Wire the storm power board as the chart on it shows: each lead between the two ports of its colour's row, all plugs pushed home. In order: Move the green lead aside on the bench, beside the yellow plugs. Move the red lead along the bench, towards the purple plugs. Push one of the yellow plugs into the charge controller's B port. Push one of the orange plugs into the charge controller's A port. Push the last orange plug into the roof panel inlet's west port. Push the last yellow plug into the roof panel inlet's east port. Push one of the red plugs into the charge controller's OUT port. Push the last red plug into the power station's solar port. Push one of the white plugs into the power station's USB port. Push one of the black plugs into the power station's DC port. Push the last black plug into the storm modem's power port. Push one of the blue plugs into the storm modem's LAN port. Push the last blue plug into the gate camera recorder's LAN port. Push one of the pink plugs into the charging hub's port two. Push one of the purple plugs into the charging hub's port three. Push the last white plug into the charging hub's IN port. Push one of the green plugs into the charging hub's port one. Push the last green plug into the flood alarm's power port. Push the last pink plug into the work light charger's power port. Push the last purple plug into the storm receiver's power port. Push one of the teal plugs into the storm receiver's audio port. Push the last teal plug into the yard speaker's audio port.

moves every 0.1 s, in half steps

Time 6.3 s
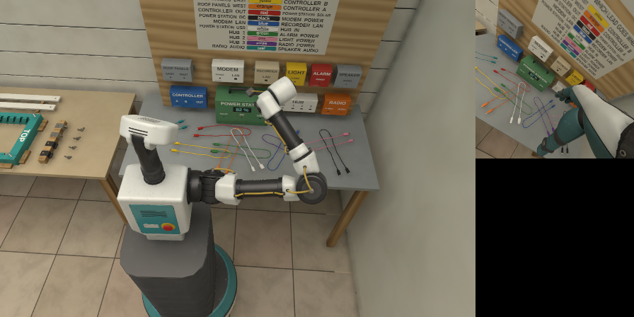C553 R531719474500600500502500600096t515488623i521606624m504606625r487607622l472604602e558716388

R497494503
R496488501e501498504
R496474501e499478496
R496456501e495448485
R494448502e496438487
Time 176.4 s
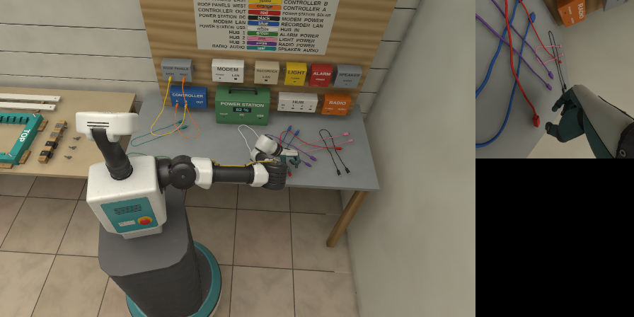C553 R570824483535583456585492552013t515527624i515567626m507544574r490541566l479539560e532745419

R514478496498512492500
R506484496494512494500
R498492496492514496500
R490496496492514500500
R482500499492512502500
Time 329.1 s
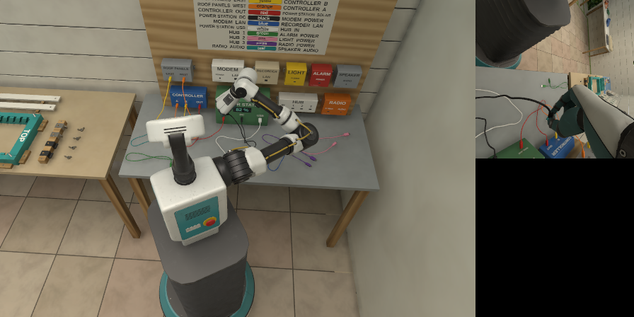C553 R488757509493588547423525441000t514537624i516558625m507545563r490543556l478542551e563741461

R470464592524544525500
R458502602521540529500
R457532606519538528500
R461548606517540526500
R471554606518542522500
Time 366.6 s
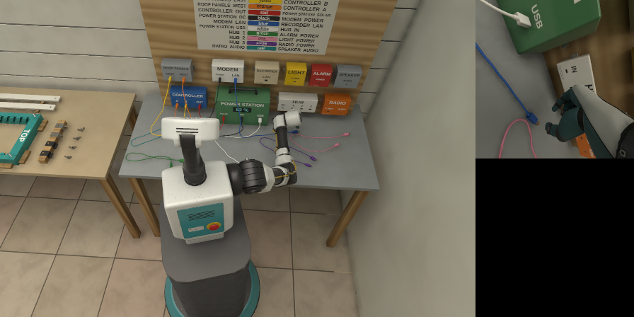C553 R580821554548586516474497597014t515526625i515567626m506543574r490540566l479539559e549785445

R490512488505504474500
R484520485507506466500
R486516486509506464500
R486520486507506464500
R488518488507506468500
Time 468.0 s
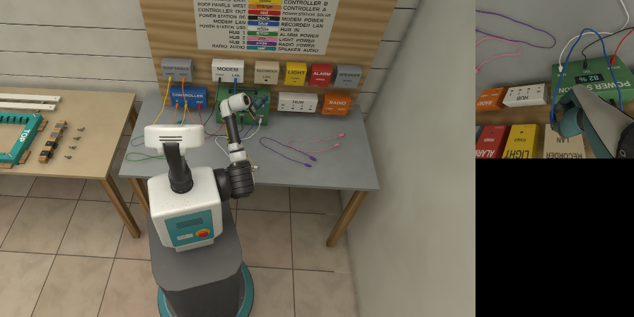C553 R535771548575503566477595523000t506535624i516554625m506545562r490543556l478542551e504790451

R499474570480468480500
R499484572488480488500t507516495i503486494
R499490562494492494500t507517494i503484493
R499494536t507519494
hold
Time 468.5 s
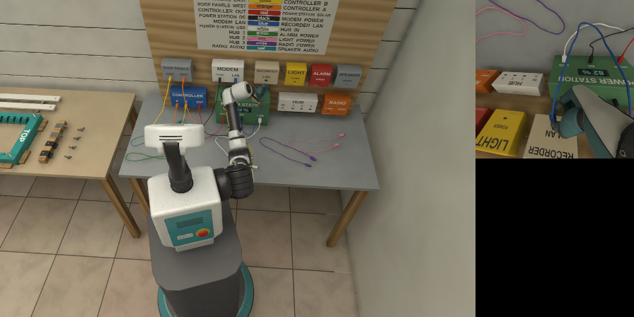C553 R534768564565503576484598510000t506536623i519554625m506545562r490543556l478542551e503780460

Rt507515496i500487495
Rt508509498i499492497
R498496498t508508499i499493498
Rm500500501
Rl500500501
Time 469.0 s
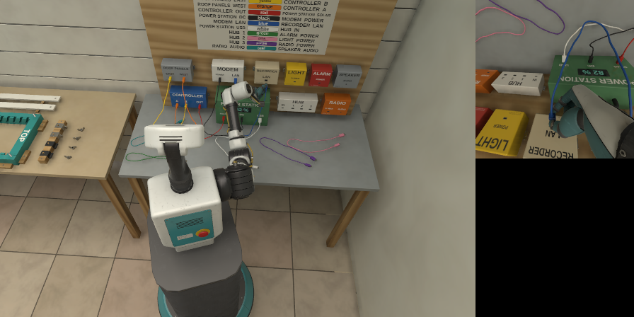C553 R534768564565503576484598510001t510535624i517557626m506545562r490543556l478542551e503780461

Rt503509497i501490496r500500501
hold
hold
hold
R498496496
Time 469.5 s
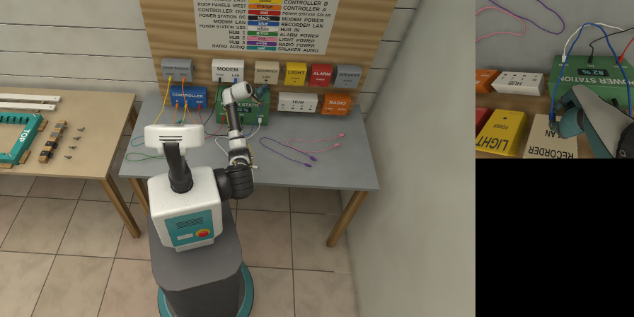C553 R534768564565503576484598510001t510534624i517556626m506545563r490543557l478542552e503780461

hold
hold
hold
hold
hold
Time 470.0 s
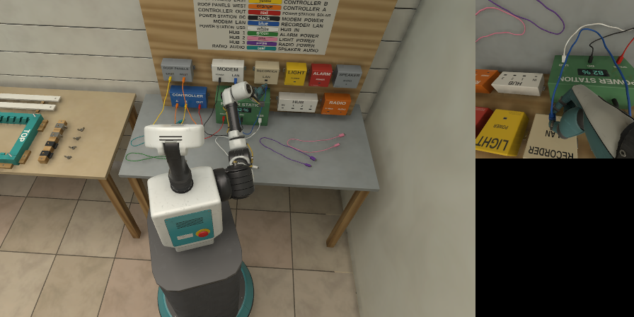C553 R534768564565503576484598510001t510534624i517556626m506545563r490543557l478542552e503780460

hold
hold
hold
hold
hold
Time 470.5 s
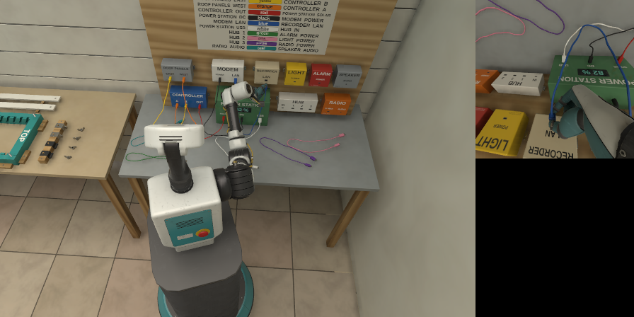C553 R534768564565503576484598510001t510534624i517556626m506545563r490543557l478542552e503780460

hold
hold
hold
Rt503508498i501492497m500500501
Rt503507499i501493498r500500501l501499501
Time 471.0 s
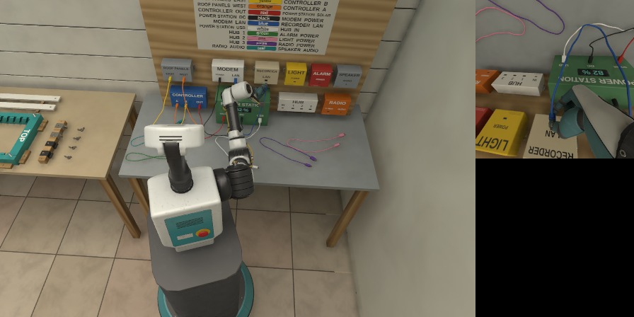C553 R534768564565503576484598510001t510534624i517557626m506545564r490543557l478542552e503780460

Rt503506499m500499502
Ri500493498m500499502r500499502l501499502
Rt503506499i500493498m500499503r500499502
Rl500500502
Rl500500501
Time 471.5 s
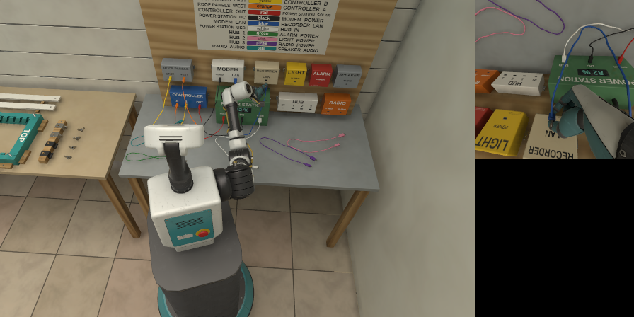C553 R534768564565503576484598510002t511534625i516557626m506544567r490542560l478541554e503780460

Rm500500501r500500501
hold
hold
R500494500496494496500
R500494504490490492500
R502494508492492494500
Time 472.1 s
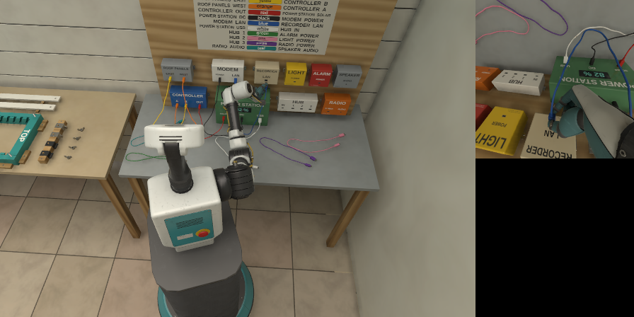C553 R534768565562504579487599505002t512534625i516557626m507544568r490542560l478540554e503779461

R500494510
R500494508
R498496506
hold
R498496500
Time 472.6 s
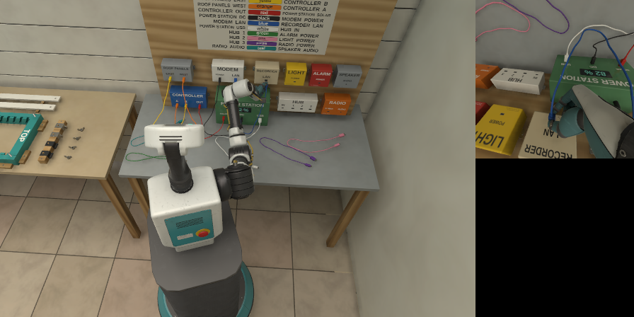C553 R535768567561504579487599505002t512534625i516557626m507544568r490542560l478540554e503778462

hold
hold
R498494498
hold
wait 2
R498496500496502500500
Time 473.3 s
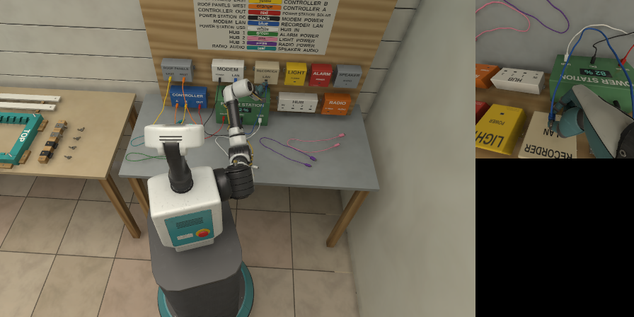C553 R535768567561504579487599505002t512534625i516557626m507544568r490542560l478540554e503777463

R498494500494504500500
R496494502
R498496502
R498496502
R500494502498500500500
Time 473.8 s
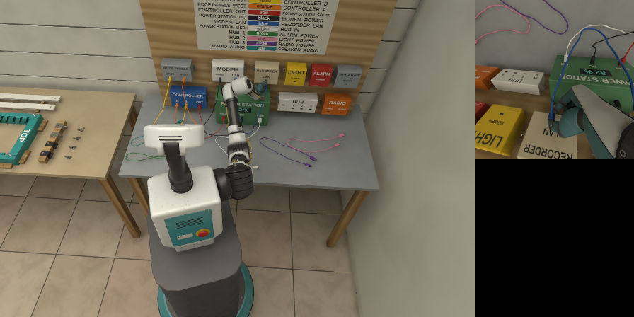C553 R535768568563506578487599502002t512534625i516557626m507544568r490542560l478540554e502775464

R498494502
R498494504498500500500
R498496504496500500500
R500494504
R498494502
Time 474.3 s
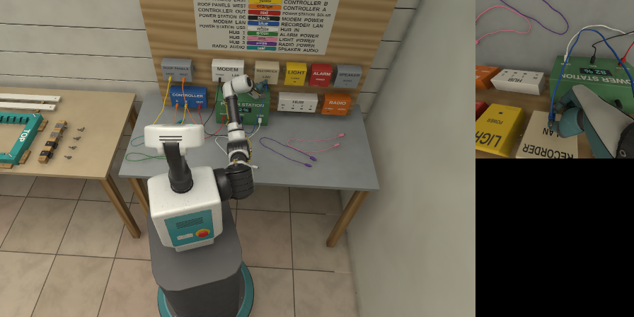C553 R535767570563509577487599499002t512534625i516557626m507544568r490542560l478540554e501773466

hold
Rt501508498i501492498
Rt501509497i502491497m500500499r500500499
Rt500510497i502490497m500500498r500500498l500500499
Rt500511497i502489496m500500497r500501497l500501498
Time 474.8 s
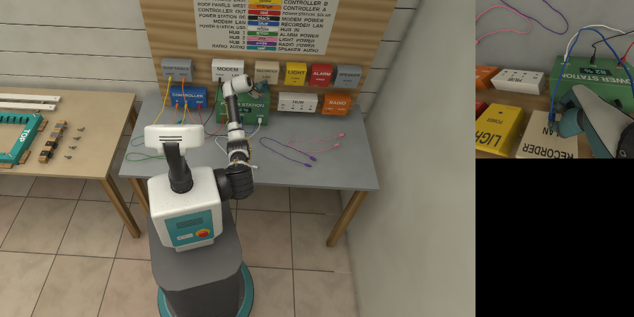C553 R535767570563509577487599499001t512534625i516557626m507544567r490542560l478540554e501772466

Rt500512497i501488496m500500497
Rt500512496r500501498l500501498
Rm500501498
Rr499501499
hold
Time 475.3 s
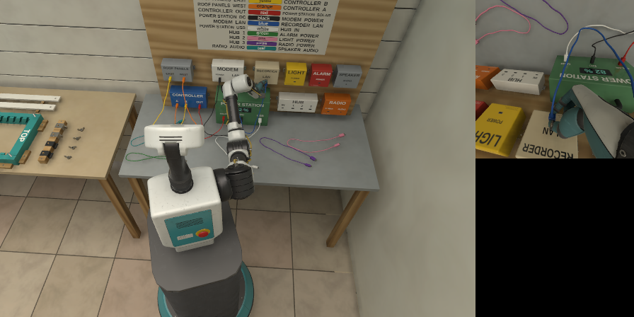C553 R535767570563509577487599499001t511534624i516556626m507545563r490543556l478542551e501772466

hold
R500496500
R500496502
R498496504
R498496506
R498496506500500500500
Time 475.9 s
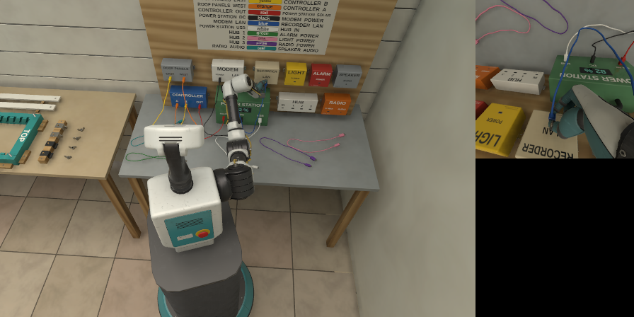C553 R535767571563509577487599499001t511534624i516556626m507545563r489543556l478542551e501772467

hold
hold
R502496502t501514496i503486495r500500499
R504498502t501516495i503484494
R506498502
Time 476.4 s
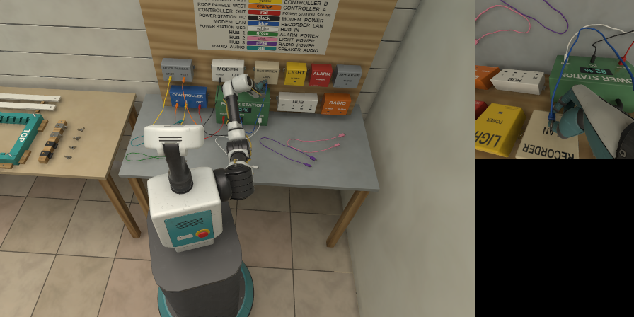C553 R535768571563509577487599499001t511534624i517556626m507545563r490543556l478542551e501772467

Rt500516495
R502496504
R500494504
R498496506
hold
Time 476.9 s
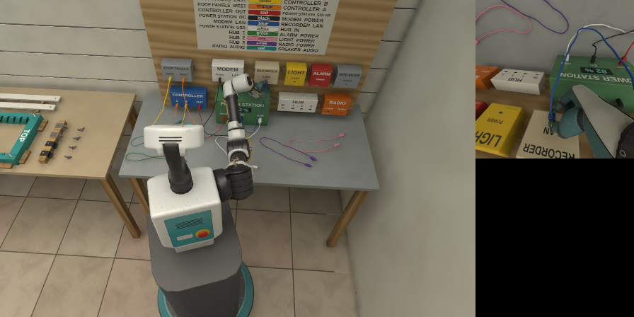C553 R535767571563509577487599499001t511534624i517556626m507545563r490543556l478542551e501771467

R500498506
R500498508
hold
R500496508
hold
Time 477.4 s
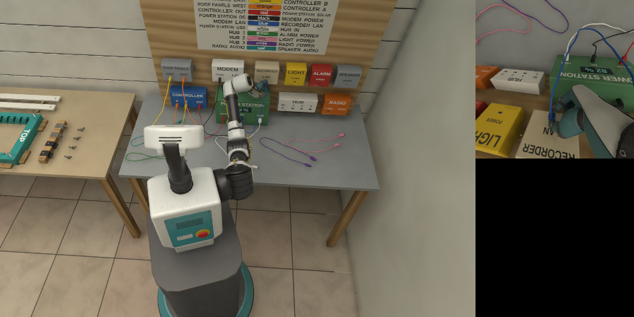C553 R535768571563509577487599499001t511534624i517556626m507545563r490543556l478542551e501771467

hold
hold
Rt500520493i503480491
R498496506t500521492i503479490
R496498508t499522492
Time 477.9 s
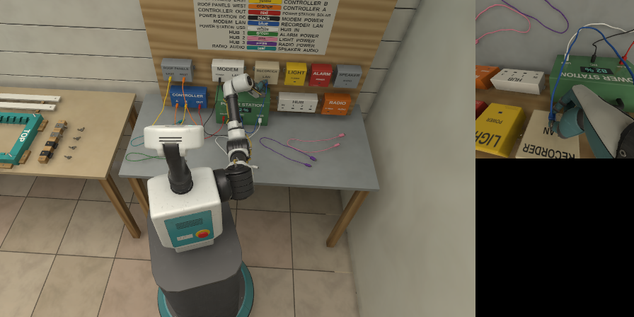C553 R535768571563509577487599499001t511534624i516555626m507545563r490543556l478542551e501771467

R496496510t499521492
R498496512
R500498514
R500498514
R500498516
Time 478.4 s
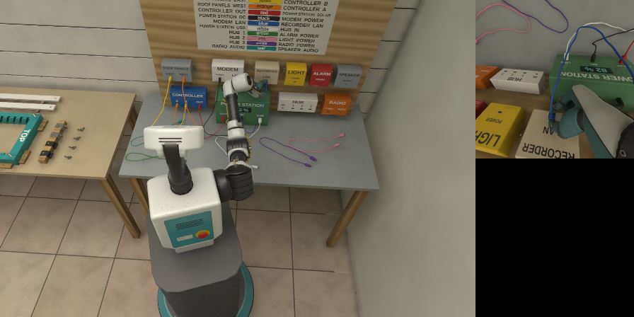C553 R535768572563509577486599499001t511534624i517555625m507545563r490543556l478542551e500770468

hold
Rt506522493i502480492
hold
hold
hold
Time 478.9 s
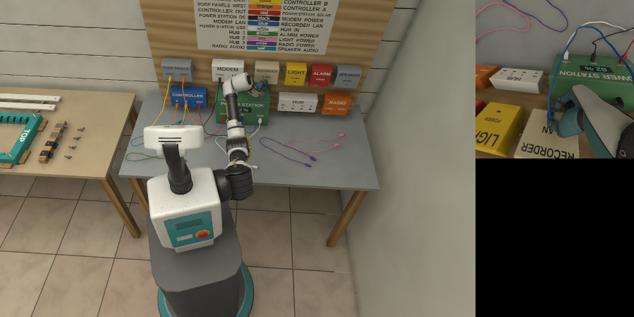C553 R535768572563509577486599499001t515535624i521556626m507545563r490543556l478542551e500770468

hold
Rt501520492i499479490
hold
hold
hold
hold
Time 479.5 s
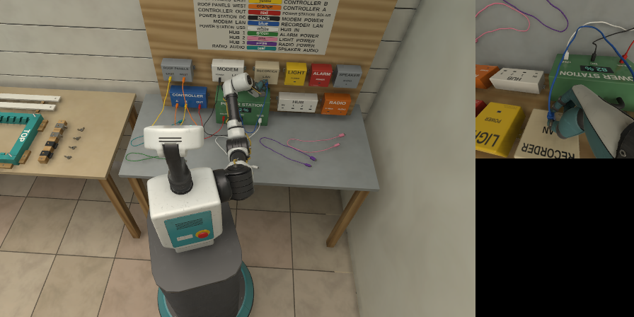C553 R535768572563509577486599499001t514534624i519555626m507545563r490543556l478542551e500770468

R496496510t503525491i502475488
R494496508t503526490i502474487
R494496510
R494496512
R494496514
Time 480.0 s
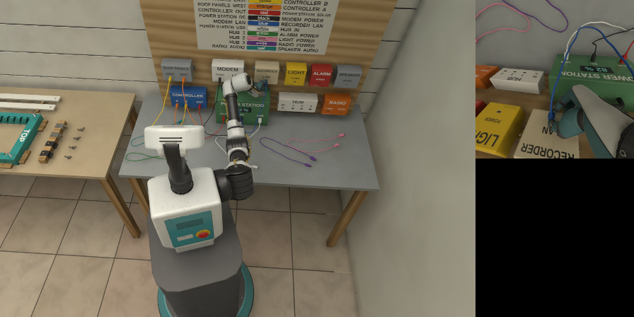C553 R535768572563509577487599499001t512534624i517555625m507545563r490543556l478542551e500770468

R496496516
R496496518
R496496518t505527490
hold
R496494512
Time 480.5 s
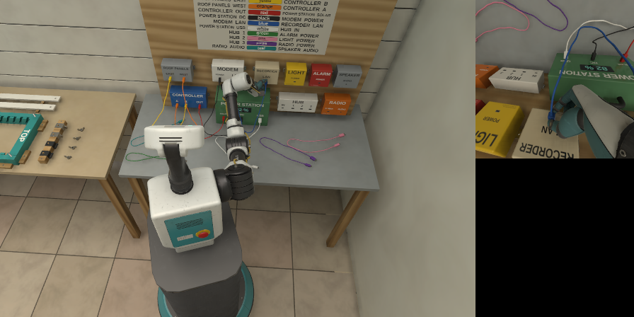C553 R534768573563509577487599499001t513534624i517555626m507545563r490543556l478542551e499769469

hold
hold
R498498502500500500500
hold
hold
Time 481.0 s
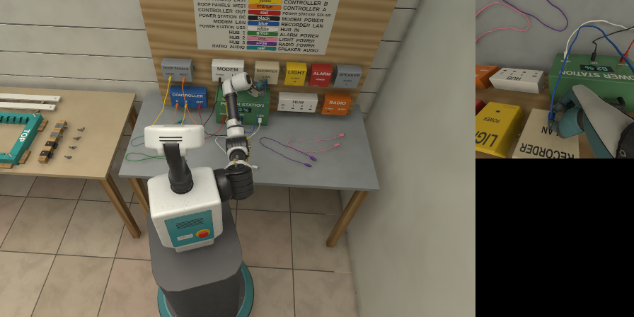C553 R535768573564509576487599499001t513534624i517555626m507545563r490543556l478542551e499769469

R496498504
hold
R498496498500500500500
hold
hold
hold
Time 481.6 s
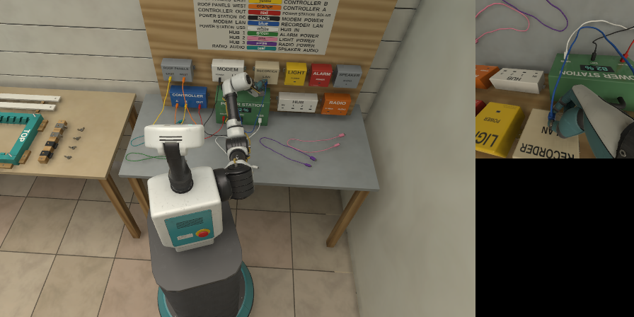C553 R535768573564509576487599499001t512534624i516555626m507545563r490543556l478542551e500769468

hold
R498496496
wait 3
Rt504518494i503483493
Rt501504499i501496499
Rt500498500i500501500
Rt500496500i499503500
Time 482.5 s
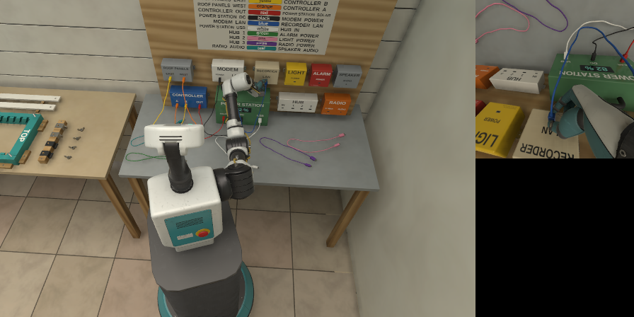C553 R535768573564509576487599499003t512533625i517557626m507545563r490543556l478542551e500770468

Rt501494500i499507499m500500501r500499501l500500501
Rt502492500i498511499m500498504r500498504l501498503
Rt502496500i499508500m500499504r500499503l500499503
Rt502499500i499504500m500499507r500499506l501498505
R498492494t501500500i500502500l500500503
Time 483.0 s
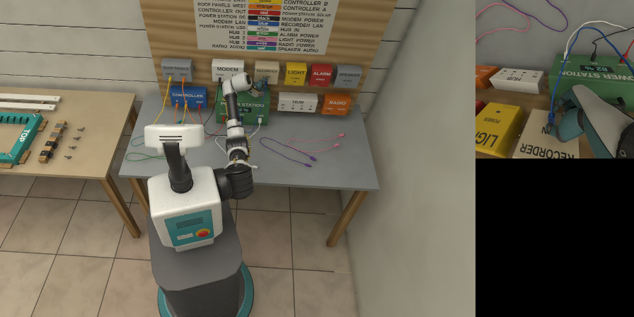C553 R535768573564509576487599499014t514526625i515567625m507543569r490541561l478540556e500770468

R496480484502498498500m500501504r500500504l500500503
R495468466t501499500m500500502r500500502l500500502
R497456440502500500500m500500502r500500502
R511452420504506504500m499500502l501500501
R545456415512516510500i500498500m499500502l501500501
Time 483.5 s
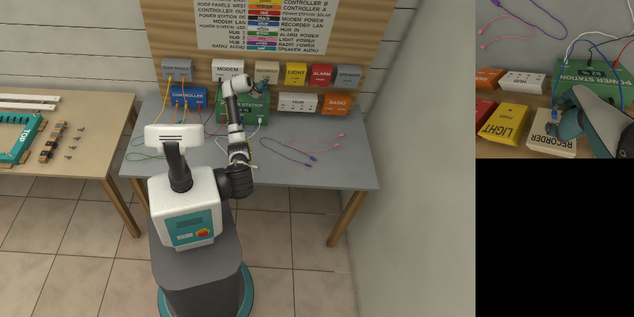C553 R535760561564508576486599501017t515525625i515571626m506543573r490541565l478540558e502775464

R581468423518526518500r500499501
R607488444522532524500m500500501
R611510462526536530500l500499501
R592538471527536536500
R562560477529532540500
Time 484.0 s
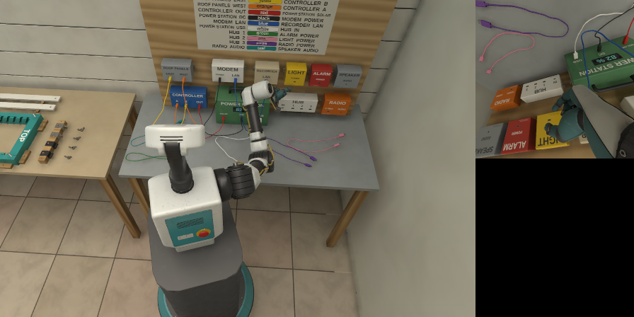C553 R560763549581513557465590528016t515525625i515569625m506543574r490540566l478539560e525779456

R532576479527530542500
R510580482527526544500
R498580482525524542500
R494572484521520536500
R492560486517516532500
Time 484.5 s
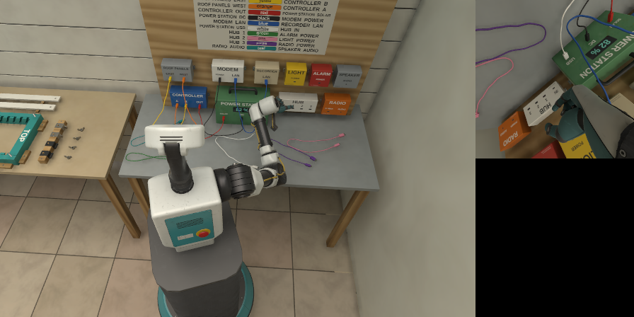C553 R563784544584532544447565554016t515525625i515568625m506543574r490540566l478539560e537784443

R492542488514512524500
R494520492
R496506496502502504500
hold
hold
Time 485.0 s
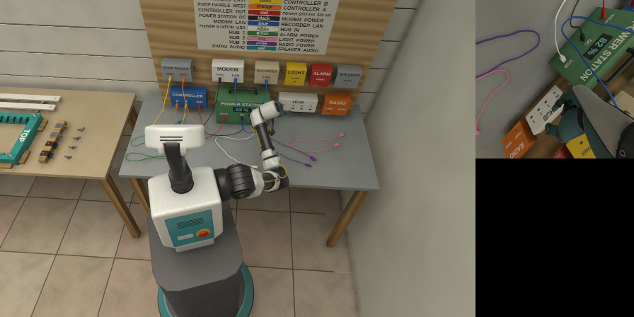C553 R562789543583537542444558559016t515525625i515568625m506543574r490540566l478539560e539786439

hold
hold
hold
hold
B502496497
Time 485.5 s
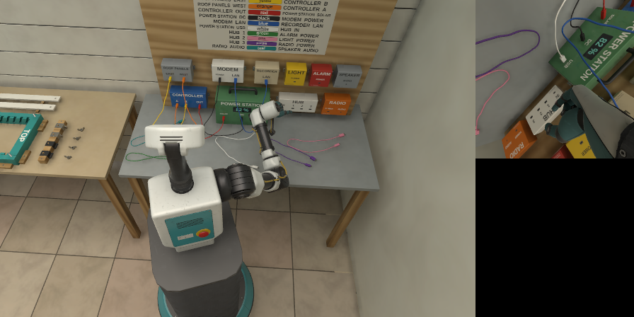C553 R562789543583537542444558559016t515525625i515568625m506543574r490540566l478539560e540785439

B506487490
B511475481
B516463472
B520452464
B523444457
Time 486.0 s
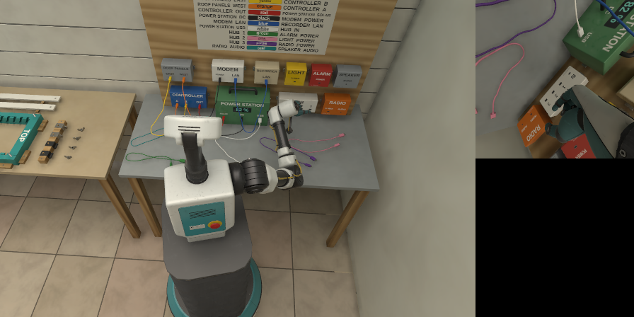C553 R585788544586536536449558563016t515525625i515568625m506543574r490540566l478539560e556785442

B525440454
B526438452
B525438453
B523443456
B521449461
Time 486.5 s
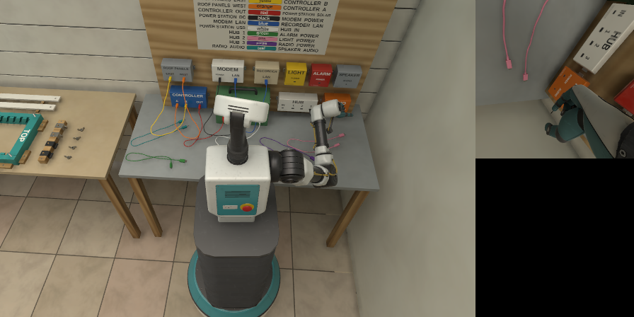C553 R638789541590537521460558571016t515525625i515568625m506543574r490540566l478539560e592785444

B518458467
B514468476
B508481485
hold
hold
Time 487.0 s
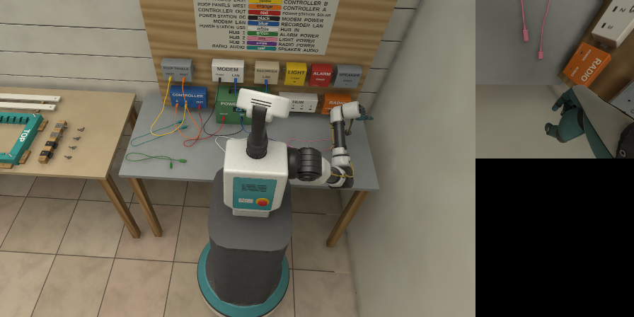C553 R662789536592537514465558573016t515525625i515568625m506543574r490540566l478539560e608786443

hold
hold
hold
hold
hold
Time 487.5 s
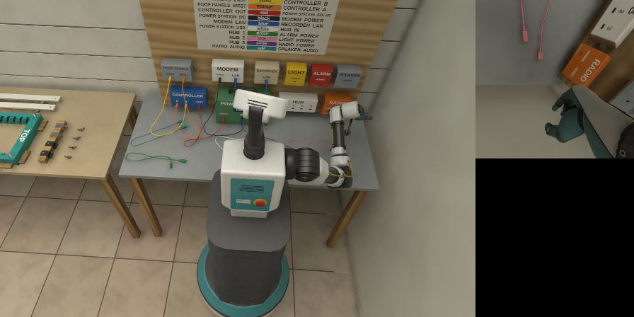C553 R662789536592537514465558573016t515525625i515568625m506543574r490540566l478539560e608785443

hold
hold
hold
R490508503505502511500
R482520510511506522500
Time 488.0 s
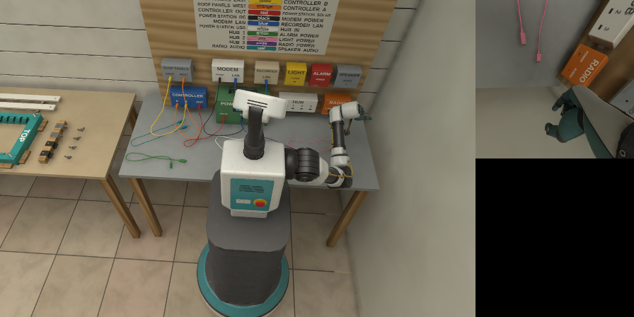C553 R660790536590540514463555575016t515525625i515568625m506543574r490540566l478539560e608785443

R474532516516508533500
R469538520521510540500
R464544519523512547500
R462546520524514551500
R460546521524514551500
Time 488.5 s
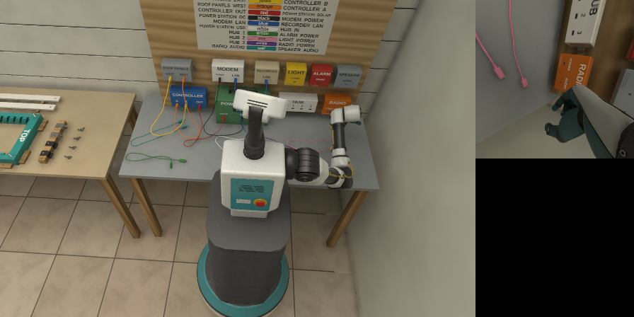C553 R652802541571568516457525587016t515525625i515568625m506543574r490540566l478539560e608786442

R462548520522514550500
R465552517519512547500
R471556513517512541500
R477556507513508527500
R484552503507504517500
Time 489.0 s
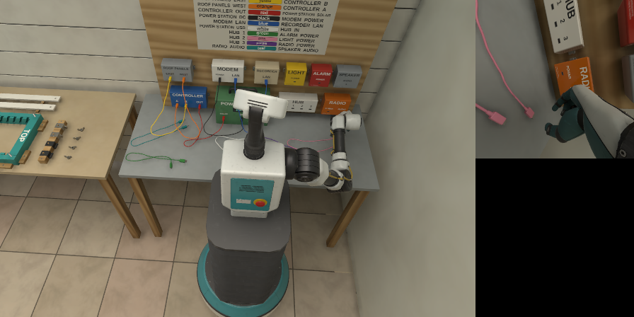C553 R644817545547586521462499592016t515525625i515568625m506543574r490540566l478539560e607787440

R492532500
R496510499
hold
hold
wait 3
R500496500
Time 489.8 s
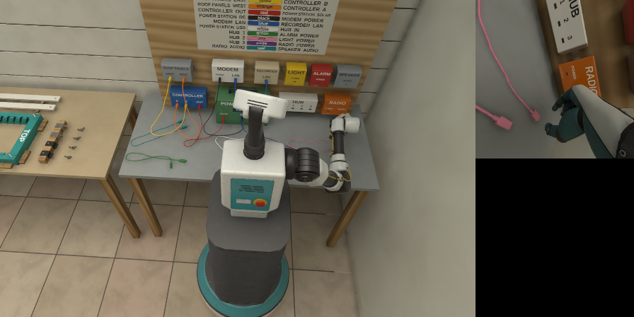C553 R643821545545587521462498592016t515525625i515568625m506543574r490540566l478539560e606788439

hold
hold
hold
R496504499504502492500
R495512497506504486500
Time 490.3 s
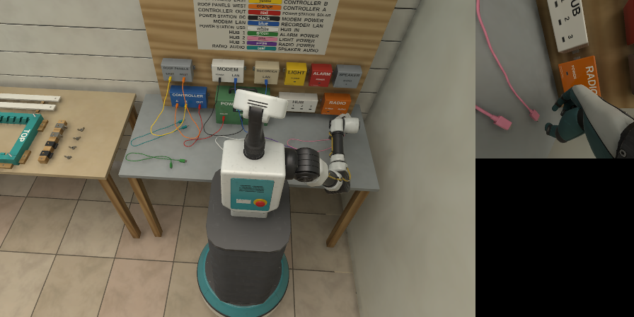C553 R643822546548585522462497593016t515525625i515568625m506543574r490540566l478539560e606789439

R493518498509504481500
R493516498508504479500
R493520498508502479500
R495520497509502481500
R495522497509500481500
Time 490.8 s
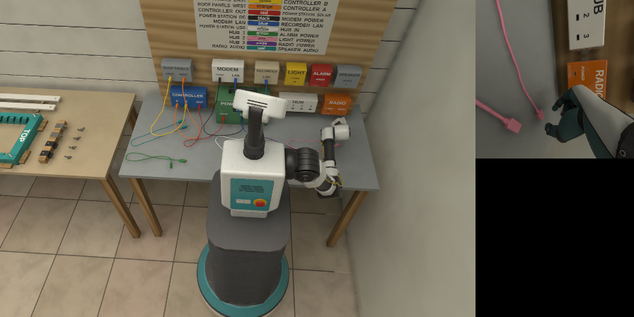C553 R643827546562574526464497593016t515525625i515568625m506543574r490540566l478539560e598795436

R497522499508500479500
R495528497506500479500
R495528497507502481500
R495526497505500488500
R497520499503500495500
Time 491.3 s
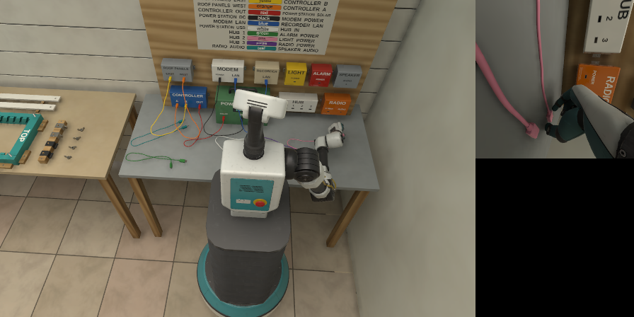C553 R643833546572563529464498593016t515525625i515568625m506543574r490540566l478539560e592799435

R497508499
R497502499
hold
Rt502505500i500495500
hold
Rt502506500i500494500
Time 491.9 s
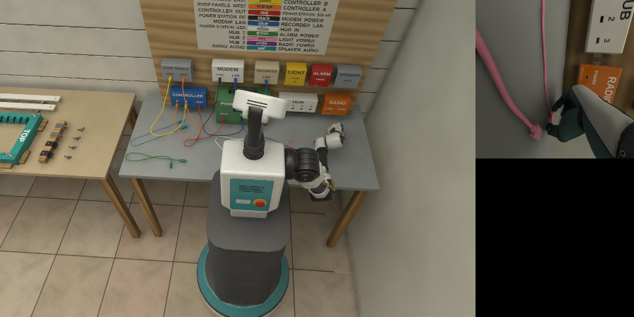C553 R643834546572563530464497593012t513527625i515566626m506543574r490540566l478539560e591799435

Rt502506500i501494500
Ri501493500
Rt502505500i501493500
R499502498t501505500i501492499
Rt502504499i501493498
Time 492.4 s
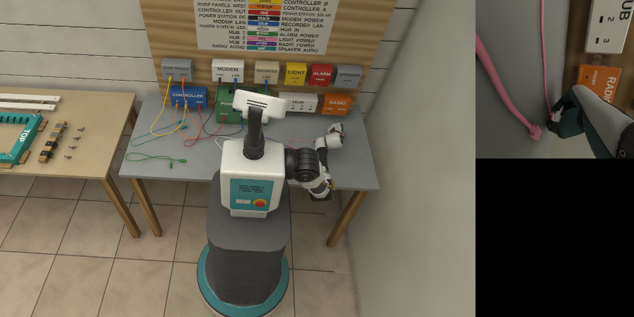C553 R643834546572563530464497593005t514532625i515561627m506543574r490540566l478539560e591799435

Rt502511496i502487495m500500498r500501498l501501498
Rt503517494i503482493m500500497r500500497
Rt503518494i503481493l501501497
Rm500500497r500500497
Rm500500497r500500497l501500498
